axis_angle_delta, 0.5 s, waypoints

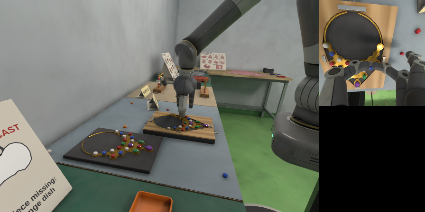R 514 63 849, 2 -8 -100, 34 -94 8, 5, tips 0 -18 158, 30 100 174, 0 11 160, -30 102 173. Base. Camera 217 746 1134, 50 -80 -33, -84 -54 5

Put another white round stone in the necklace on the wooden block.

position: 0.1 0.0 -0.1; rotation: -0.06 -1.00 0.03 0.6; gripper: 0.0; thumb: 0.0 0.4 -0.2; index: 0.0 0.0 0.0; middle: 0.0 -0.5 -0.3; ring: 0.0 0.0 0.0
base: 0.0 0.0 0.0
